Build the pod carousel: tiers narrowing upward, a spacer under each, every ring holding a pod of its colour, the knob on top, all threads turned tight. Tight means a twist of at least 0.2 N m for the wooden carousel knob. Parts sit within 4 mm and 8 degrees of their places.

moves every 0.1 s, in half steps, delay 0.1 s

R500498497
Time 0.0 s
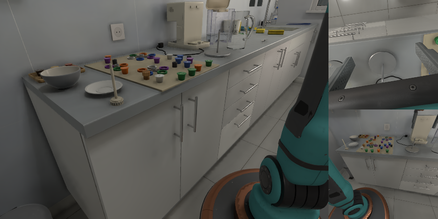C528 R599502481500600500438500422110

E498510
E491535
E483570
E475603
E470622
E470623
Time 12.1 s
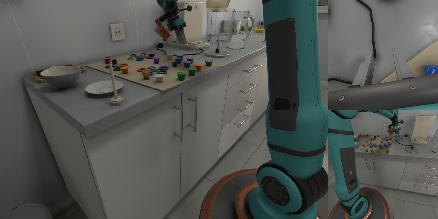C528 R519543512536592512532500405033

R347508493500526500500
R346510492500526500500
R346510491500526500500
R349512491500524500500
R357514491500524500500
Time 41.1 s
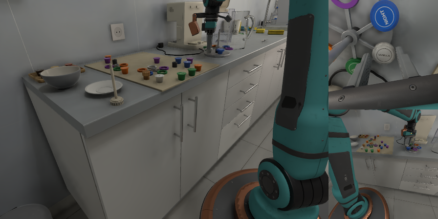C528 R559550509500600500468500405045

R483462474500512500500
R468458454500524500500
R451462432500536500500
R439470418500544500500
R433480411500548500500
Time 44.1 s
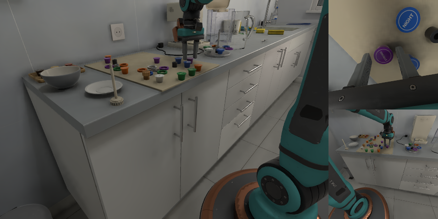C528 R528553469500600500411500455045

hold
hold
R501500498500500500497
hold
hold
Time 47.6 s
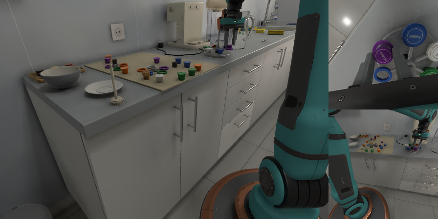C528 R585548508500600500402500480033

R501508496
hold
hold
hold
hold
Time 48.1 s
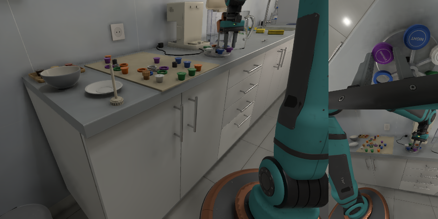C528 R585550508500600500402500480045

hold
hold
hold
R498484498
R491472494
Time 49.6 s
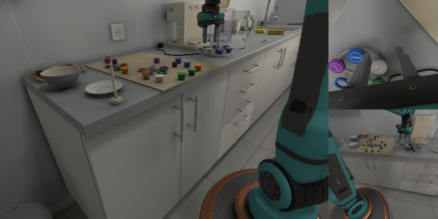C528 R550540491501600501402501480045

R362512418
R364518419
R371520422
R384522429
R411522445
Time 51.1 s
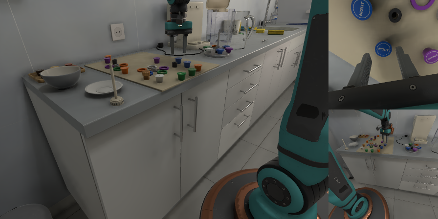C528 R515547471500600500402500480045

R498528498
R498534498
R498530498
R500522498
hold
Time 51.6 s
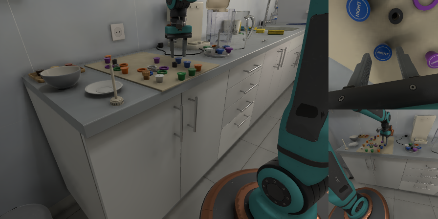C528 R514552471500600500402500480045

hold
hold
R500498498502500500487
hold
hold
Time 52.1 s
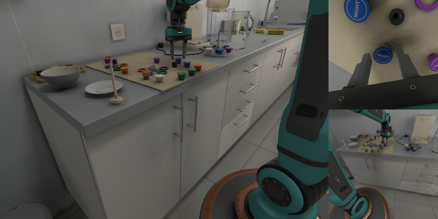C528 R514553471500600500402500480033

R500498498500500500500
hold
hold
R502486498
R510474502500502500500
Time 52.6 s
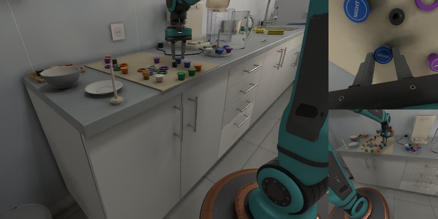C528 R514553471500600500402500480033

R532458513502504500500
R560448527502508500500
R591446543504512501500
R613448556504516501500
R629454565504518501500
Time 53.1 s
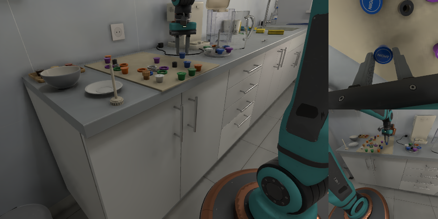C528 R523546475500600501401500484033

R635458567504520499500
R638462568504520499500
R638466570504520498500
R639470571504520498500
R639474573504520498500
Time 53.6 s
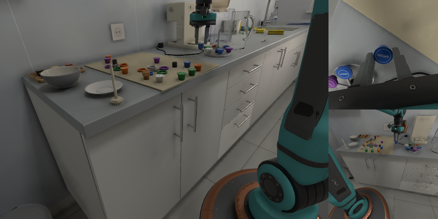C528 R548539488499600503400500496033

R638480573502520498500
R636488576502520498500
R626498578500520500500
R613504580498520500500
R591510579496518500500
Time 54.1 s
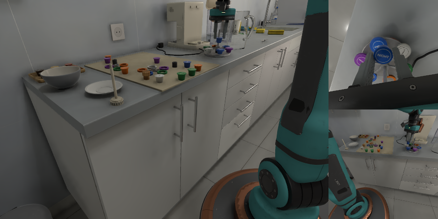C528 R573536502500600504400500509033

R571512579496516498500
R549516580496514499500
R537520579496514499500
R520520568496512501500
R512520553498510500500
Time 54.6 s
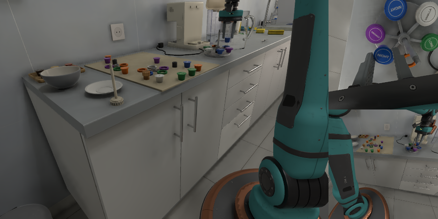C528 R585539518500600501402500520033

R504514530
hold
hold
R500498500
hold
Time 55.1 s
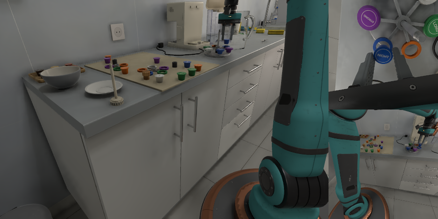C528 R586542523500600500403500523033

hold
R501506498
R501516498
R501530498
R501538498
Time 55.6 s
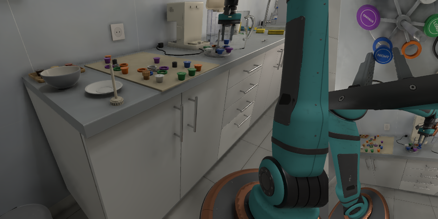C528 R586543523500600500403500523033

R501536496
R501528498500500500512
hold
hold
hold
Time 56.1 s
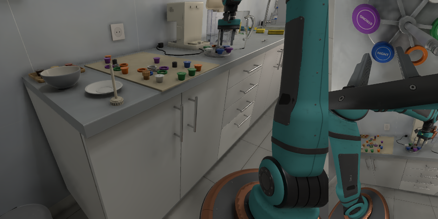C528 R586549524500600500403500523045

hold
hold
R501486494
R501474487
R499458461502500500500
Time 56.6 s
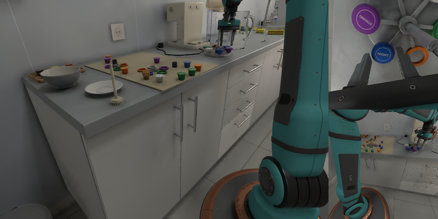C528 R586549523500600500403500523045

R494448432
R482450399504500499500
R466454376506502499500
R447466365
R432474362504500499500
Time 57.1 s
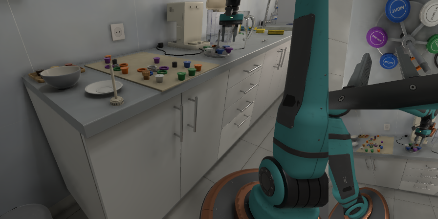C528 R583541509501600502403500524045

R421484363502500500500
R416490366
R410498367
R407502370
R405506371
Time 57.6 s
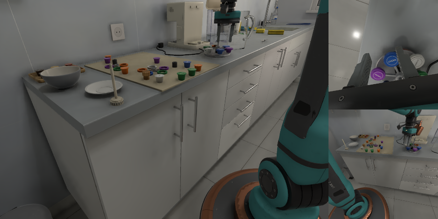C528 R568539484501600504403500524045

R403508372498500500500
R403512371
R401514372497498503500
R401516374497498503500
R402518376495498503500
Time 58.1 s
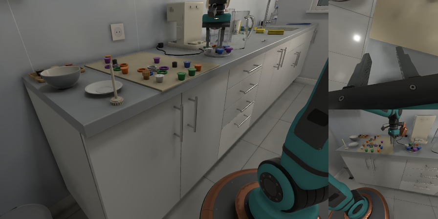C528 R550541460501600503403501524045

R408520384
R417522394
R436522419
R456520443
R474514467
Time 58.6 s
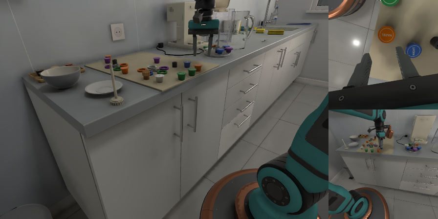C528 R534545441501600501403500523045

hold
R496502493498500500500
R500500498
hold
hold
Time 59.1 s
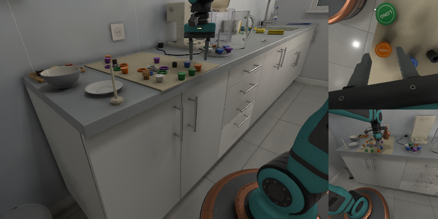C528 R532547438501600500403500523045

hold
hold
R502506500
R502514500
R502526501
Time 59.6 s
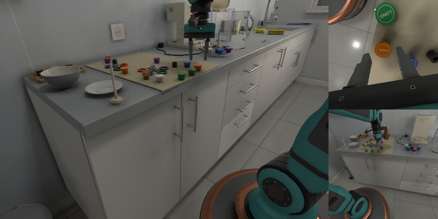C528 R532547438500600500403500523045

R502534500
R502530500
R501522498
hold
hold
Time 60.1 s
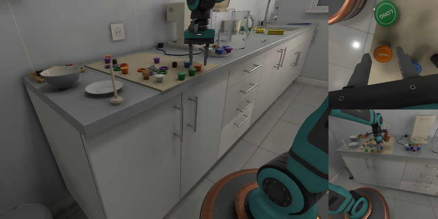C528 R532553438500600500403500523045

hold
R502498500500500500487
hold
R502500500
hold
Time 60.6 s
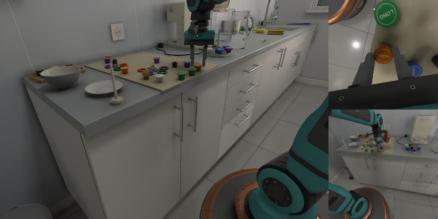C528 R532553438501600500403501523033

hold
hold
R502488501
R504476507
R512458532
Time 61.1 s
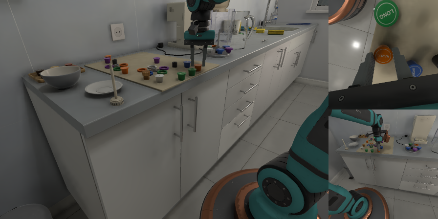C528 R532553439501600500403501523033

R522446561
R533444597
R541450622
R544458637
R546466645500500500500
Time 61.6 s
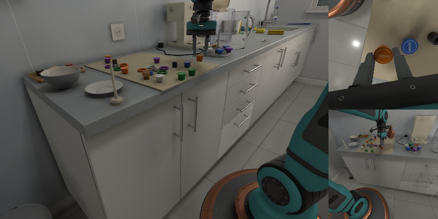C528 R537544453500600500403500523033

R547470647
R547474649
R550476651
R550480651500500500500
R552484650
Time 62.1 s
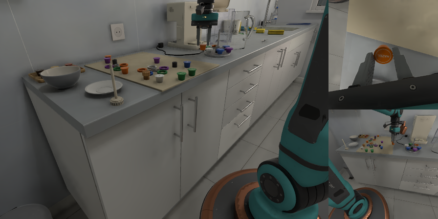C528 R545539481500600499403500523033

R553488648
R555492647
R560496644
R570502640
R578508634
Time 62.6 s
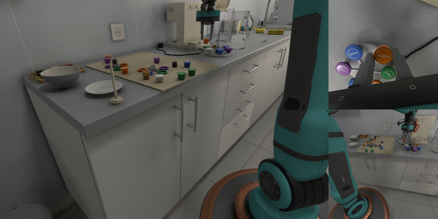C528 R555537509500600499403500523033

R585512618
R586516597502500500500
R574518569
R555516543
R532512523
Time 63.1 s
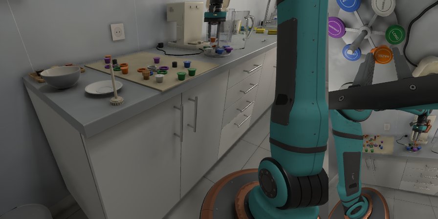C528 R570540529500600499403500523033

hold
hold
R501498498502500500500
hold
hold
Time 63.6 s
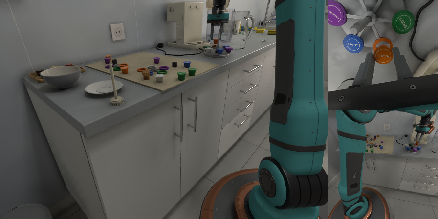C528 R573542532500600500403500523033

R501506498
R501516498
R501530498
R501538498
R501536498
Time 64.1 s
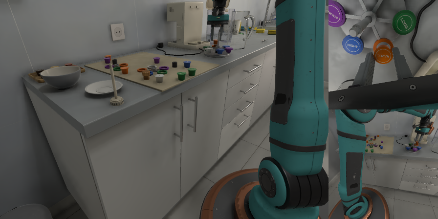C528 R573545531500600500403500523033

R501530498500500500512
hold
hold
hold
hold
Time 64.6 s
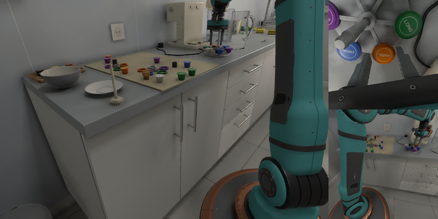C528 R573549531500600500403500523045

hold
R499486496
R492474494
R472460478
R448452461
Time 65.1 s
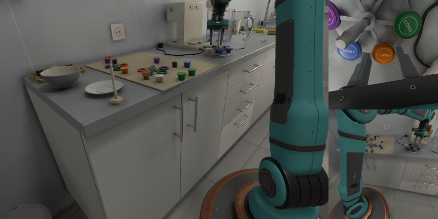C528 R573548531500600500403500523045

R421454436
R402462416498500500488
R396472399
R394482389
R399488384
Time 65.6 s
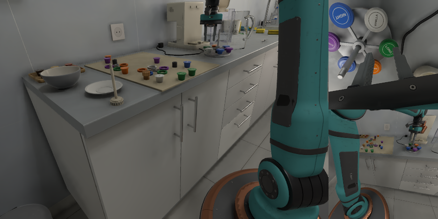C528 R558541519500600499403500523033

R402492379
R403498377
R405502374
R407504374
R409506373
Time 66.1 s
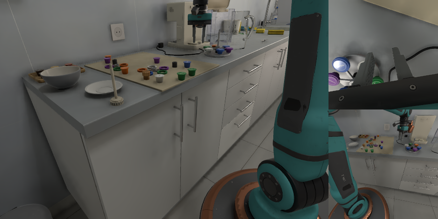C528 R539541496500600499403500523033

R409508373500500500500
R409510373
R409512373
R411514375500500502500
R419518381
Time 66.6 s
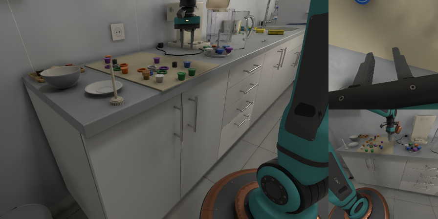C528 R522543473501600500403501523033

R428520394
R444520419
R462518443500500500500
R480512468
hold
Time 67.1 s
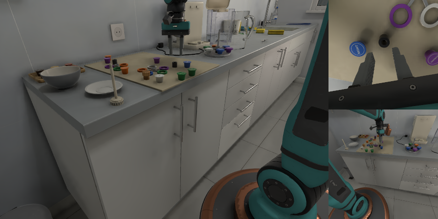C528 R510547456500600500403500523033

hold
hold
R500498498
hold
hold
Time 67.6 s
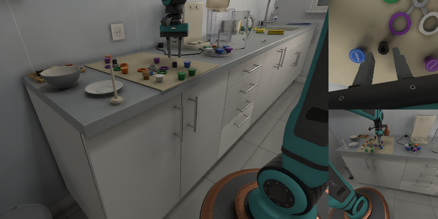C528 R509547455500600500403500523033

R500504500
R502512500
R502524500
R501534498
R501538498
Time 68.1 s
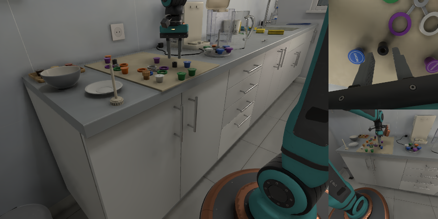C528 R509550455500600500403500523033

R501536498
R500526498
R500516498
hold
R501502498
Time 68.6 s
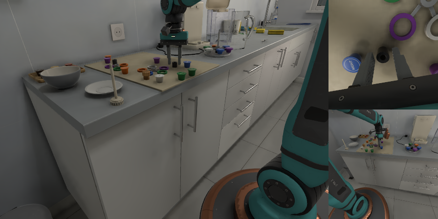C528 R509556455500600500403500523033

hold
R502498500500500500486
hold
hold
hold
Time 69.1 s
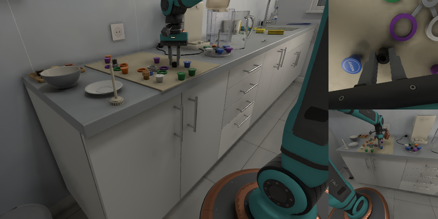C528 R509556455500600500403500523021

R501500498
hold
hold
R502488500
R507474504
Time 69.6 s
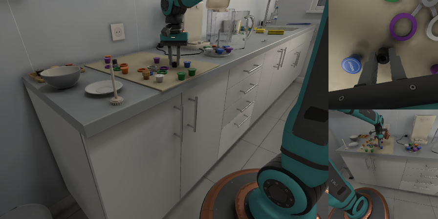C528 R509556455500600500403500523021

R523452521
R544436541
R569428566
R587428582
R598430594
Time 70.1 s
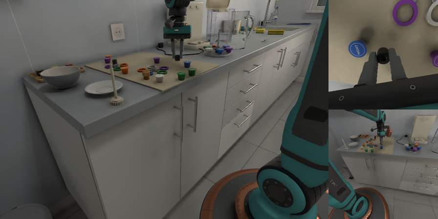C528 R516547462500600500403500523021

R605434599
R608436600
R610440602
R612442601
R612442601502500500500
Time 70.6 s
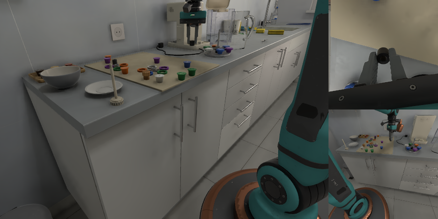C528 R535535481500600499403500523021

R612444601
R612444601
R611446604
R611448604
R605456599
